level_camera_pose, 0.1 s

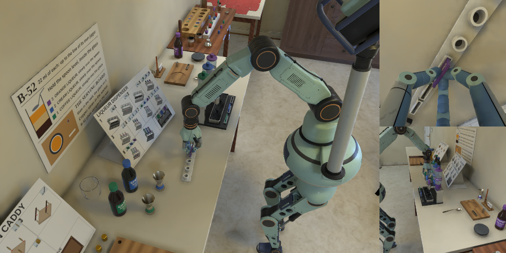R 6 1056 981, 1 100 -1, -99 1 15, 2, tips 0 -11 146, 6 5 145, -6 5 146. Base. Camera 1094, 0 68 73, 100 0 0
R502764495501600499401501515002t500500500i500500500m500500500 B500500500

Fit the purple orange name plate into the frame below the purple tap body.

R503758496501600499401501515000t500512494i491492494m511490492
